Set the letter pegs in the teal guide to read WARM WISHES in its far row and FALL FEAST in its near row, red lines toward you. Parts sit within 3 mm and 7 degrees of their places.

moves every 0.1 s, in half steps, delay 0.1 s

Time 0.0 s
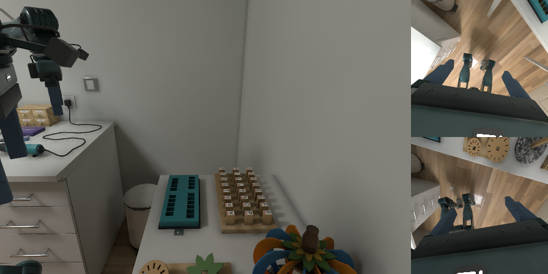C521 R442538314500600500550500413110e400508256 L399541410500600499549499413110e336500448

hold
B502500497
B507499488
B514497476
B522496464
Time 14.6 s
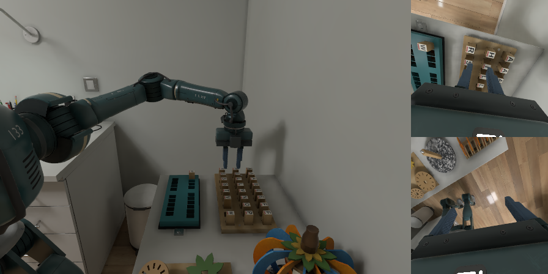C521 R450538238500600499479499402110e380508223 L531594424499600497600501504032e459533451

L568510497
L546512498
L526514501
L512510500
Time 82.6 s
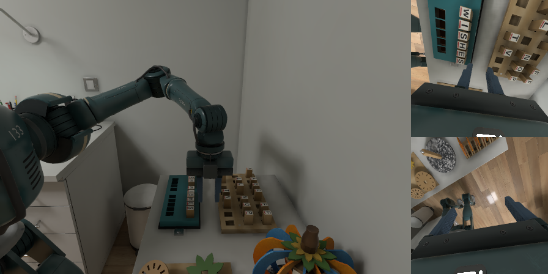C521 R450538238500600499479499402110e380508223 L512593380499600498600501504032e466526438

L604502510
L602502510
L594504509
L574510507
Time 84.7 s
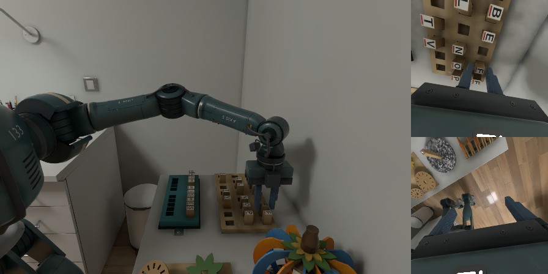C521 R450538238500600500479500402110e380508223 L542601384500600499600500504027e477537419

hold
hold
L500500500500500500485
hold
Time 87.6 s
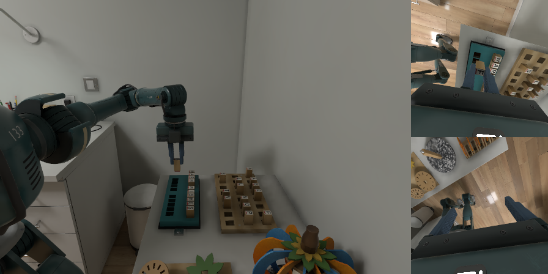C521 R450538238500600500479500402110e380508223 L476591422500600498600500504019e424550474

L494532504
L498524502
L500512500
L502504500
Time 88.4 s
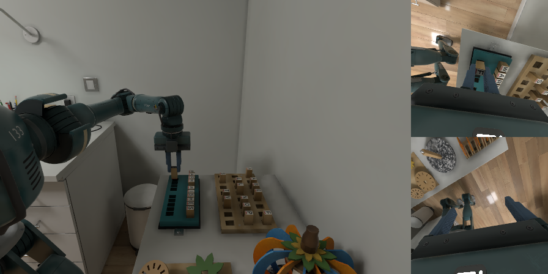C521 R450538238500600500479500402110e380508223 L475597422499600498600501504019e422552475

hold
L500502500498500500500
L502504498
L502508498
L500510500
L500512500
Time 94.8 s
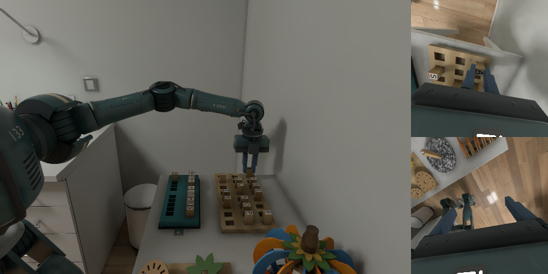C521 R450538238500600500479499402110e380508223 L539600433500600499600500504019e465537444

L488432498
L464442491
L440462486
L423482483
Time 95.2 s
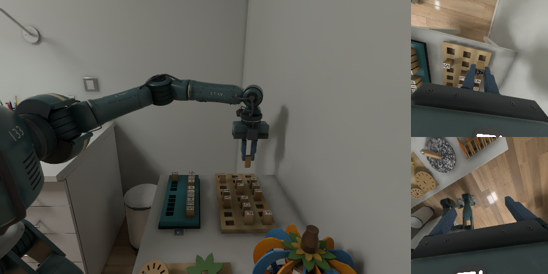C521 R450538238500600500479500402110e380508223 L534588431500600499600500504019e459533450

L413494481e442498558
L409500479
L407502479
L409502479
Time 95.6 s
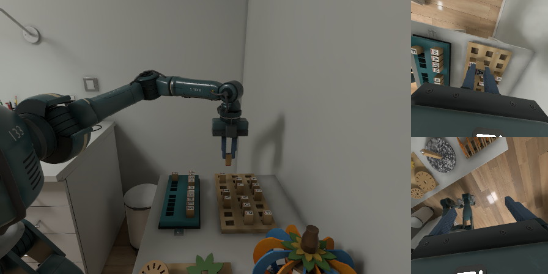C521 R450538238500600500479500402110e380508223 L512587426500600499600500503019e447534462

L409500479
L409500479
L409500477498500500500
L413504479
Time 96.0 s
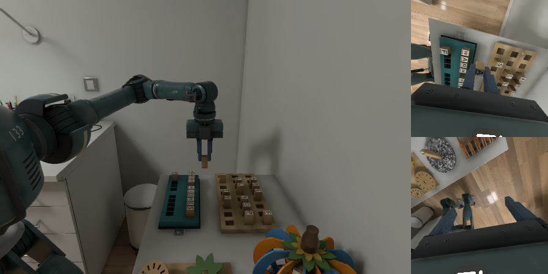C521 R450538238500600500479500402110e380508223 L493586421501600498600500503019e436540469

L419506481
L431516483
L446524488
L468532495
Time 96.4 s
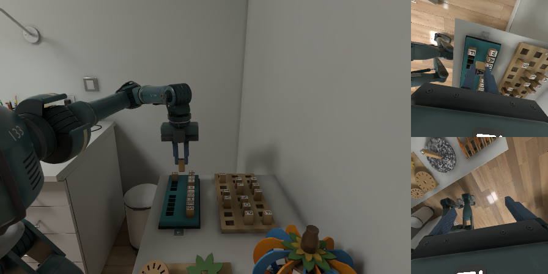C521 R450538238500600500479500402110e380508223 L478590417500600498600500503019e428547473

L484536501
L494532504
L498522504
L500512502
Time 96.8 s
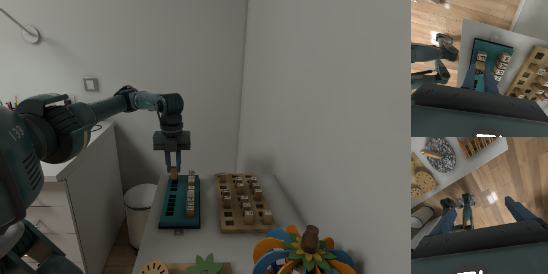C521 R450538238500600500479500402110e380508223 L475596417500600498600500503019e426549474

L500506500
hold
hold
hold
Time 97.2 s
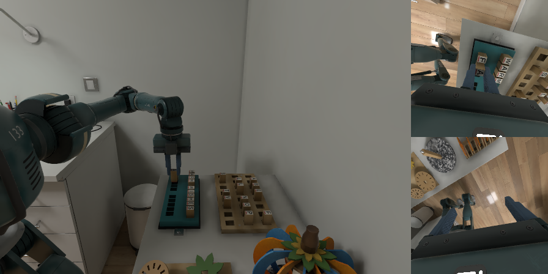C521 R450538238500600500479500402110e380508223 L475597417500600498600500503019e426549474

L500502500
L502506500
L500508500
L500510502
L500512502
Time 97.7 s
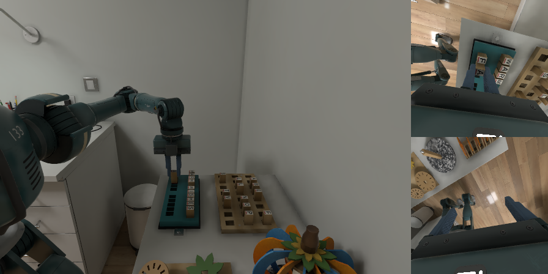C521 R450538238500600500479500402110e380508223 L475599418500600498600500503019e426549474

L500512500
L500510500
L500510500
L500510500
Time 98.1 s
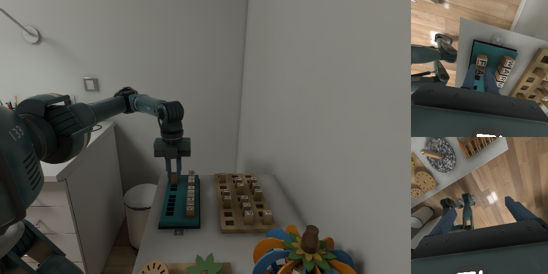C521 R450538238500600500479500402110e380508223 L476601417500600498600500503019e425550474

L500512500
L500510500
hold
hold
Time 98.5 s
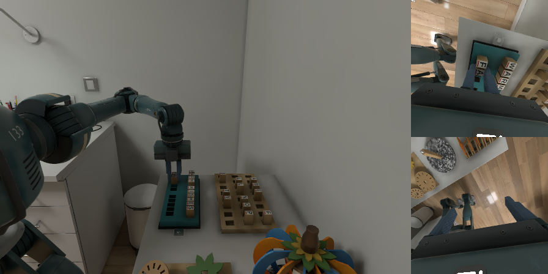C521 R450538238500600500479500402110e380508223 L476602418500600498600500503019e425550474

L500502500500500500510
hold
hold
hold
L500492498500500500503
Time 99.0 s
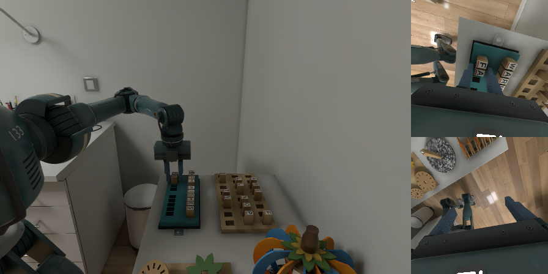C521 R450538238500600500479500402110e380508223 L476603418500600498600500503029e425550474

L500480500
L504468500
L512460500
L532464497
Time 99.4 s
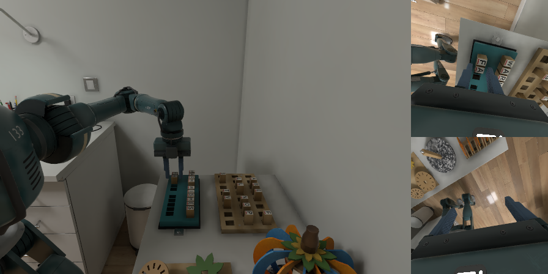C521 R450538238500600500479500402110e380508223 L476598417500600498600500503032e427549473

L562476496
L586490495e557454472
L600498494e565450462
L608498494e570456455
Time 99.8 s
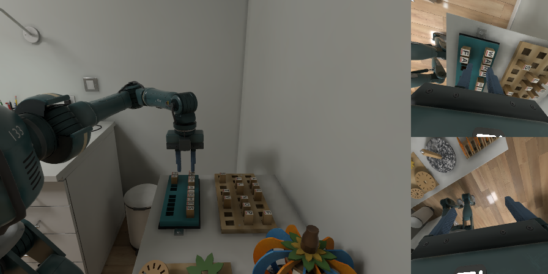C521 R450538238500600499479499402110e380508223 L494593417500600498600500503032e439540468

L610502494e572462447
L608502494500500500500
L604504494
L588506493
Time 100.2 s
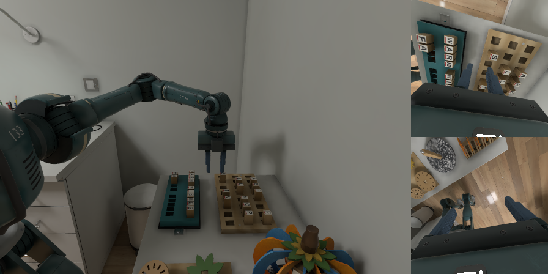C521 R450538238500600499479499402110e380508223 L514593416499600498600501504032e454533455

L566512496
L542514498
L522512499
L510508500
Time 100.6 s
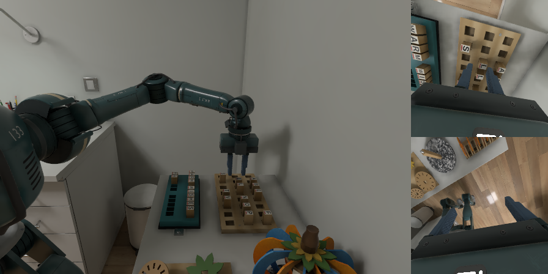C521 R450538238500600499479499402110e380508223 L527595416499600498600501504032e461534448

hold
L502502500
L500502500
hold
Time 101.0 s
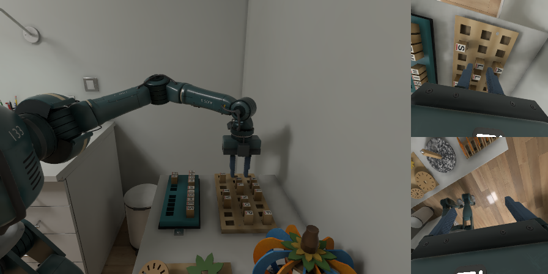C521 R450538238500600500479500402110e380508223 L528596416500600498600500504032e461534448

hold
hold
L500510500
L498518500502500500500
L498524500
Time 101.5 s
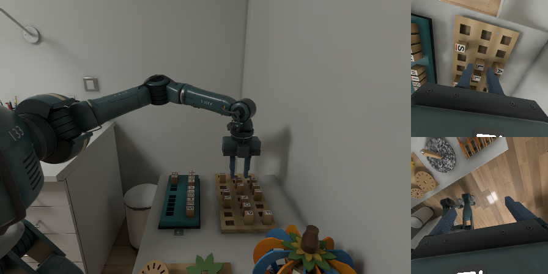C521 R450538238500600500479500402110e380508223 L528599416500600499600500504032e461535448

L500524500500502500495
L500518500
L500510500
hold
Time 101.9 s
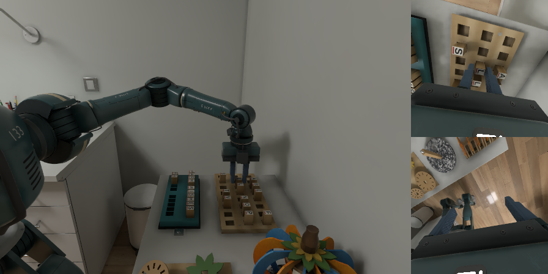C521 R450538238500600500479500402110e380508223 L528602416500600499600500503027e462536448

hold
L500500500500498500485
hold
L500500500500500500500
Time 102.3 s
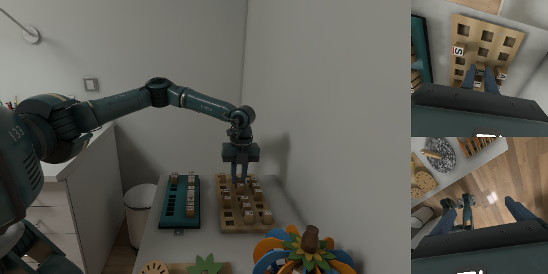C521 R450538238500600500479500402110e380508223 L528602416500600499600500504019e462536448

hold
L500498500500500500491
L500484500
L500466500
L496444500
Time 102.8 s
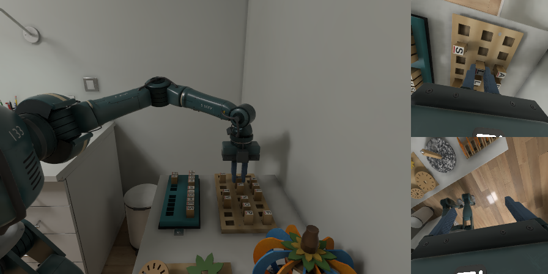C521 R450538238500600500479500402110e380508223 L528597416500600499600500504019e461535448

L488432500
L466442499e475474519
L442464498
L426484497
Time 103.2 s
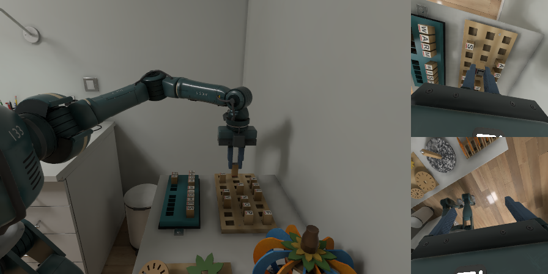C521 R450538238500600500479500402110e380508223 L519587415500600499600500503019e456531453

L418496495
L414498495
L412500495
L412500495
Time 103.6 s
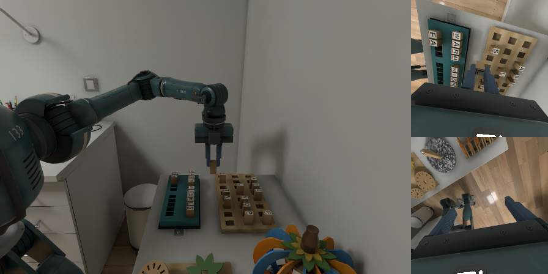C521 R450538238500600500479500402110e380508223 L500587413500600499600500503019e445534463

L414500495
L416502495
L422506495
L434514496
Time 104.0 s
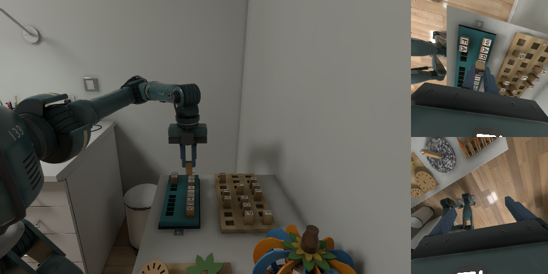C521 R450538238500600500479500402110e380508223 L482587412500600499600500503019e436540469

L448524498
L466532501
L484536503
L494532506
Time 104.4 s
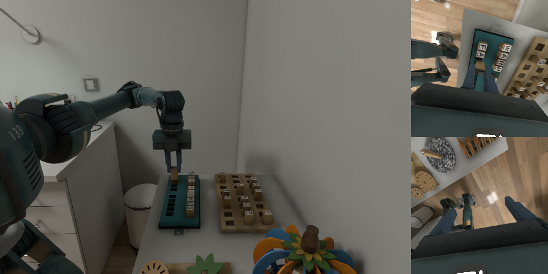C521 R450538238500600500479500402110e380508223 L476594412499600499600501503019e431545472

L498522504
L500512502
L502506500
hold
